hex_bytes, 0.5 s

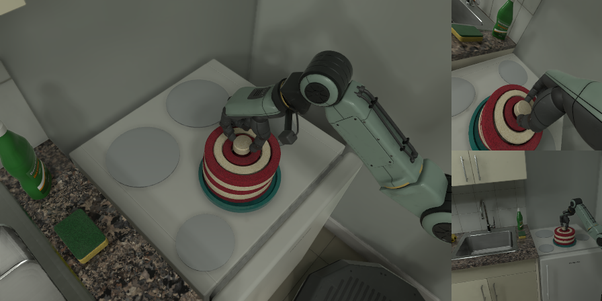R 58 614 468, 0 100 0, -86 0 51, 20, tips 20 29 149, 20 83 150, 8 53 81, -13 50 72. Base. Camera 1614, 3 81 58, 100 -3 0

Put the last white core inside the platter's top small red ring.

7F3805887800800800CDD7F87BB80A7FE84C80A800800800800800800800800800
